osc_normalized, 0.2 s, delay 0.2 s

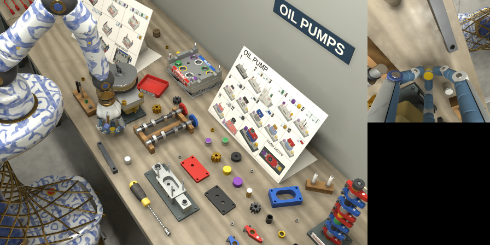R 342 -140 36, 0 0 -100, -50 87 0, 21, tips 0 -19 146, 15 9 146, -16 9 146. Base. Camera -12 -1154 1236, 37 55 -74, 84 -55 1

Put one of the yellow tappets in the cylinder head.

[0.003, 0.001, 0.298, 0.000, 0.000, 0.000, 0.92, 0.000, 0.000, 0.000, -0.005, -0.009, -0.006, 0.006, -0.002, -0.004, 0.000, 0.000, 0.000]
